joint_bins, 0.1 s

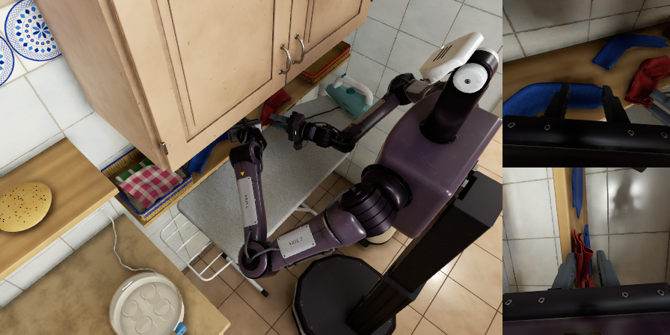R joints 48 38 -100 104 58 -37 -47, 579 -53 1153, 97 22 -11, 10 2 99, 29. L joints 35 43 -36 110 -40 -35 -109, 618 94 1229, 75 -43 -50, -50 -87 0, 44. Torso joints 944. Base. Camera -4 674 2140, 41 -42 -81, -73 -68 -2

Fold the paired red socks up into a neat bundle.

127 127 128 126 130 130 128 56 128 128 128 128 128 128 128 103 128 128 128 128
